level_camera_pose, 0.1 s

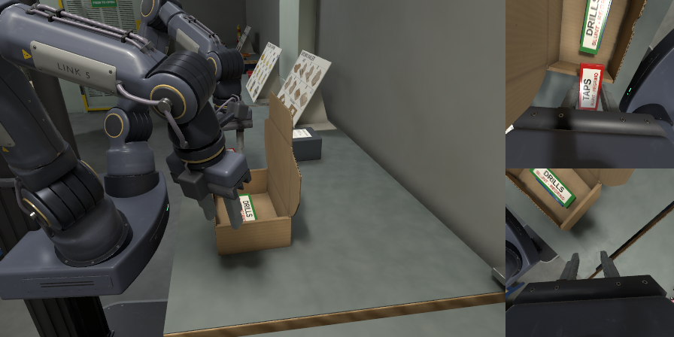R -57 299 450, 14 97 22, 85 0 -52, 41. L -69 342 795, -1 100 0, -96 -1 -29, 39. Base. Camera 462, -1 43 90, 100 3 0
R486575363514597522585500448041 L483586449499600500404499471039 B500500500

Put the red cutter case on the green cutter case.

R486575363513597522585500448041 L484586436500600500402500479030
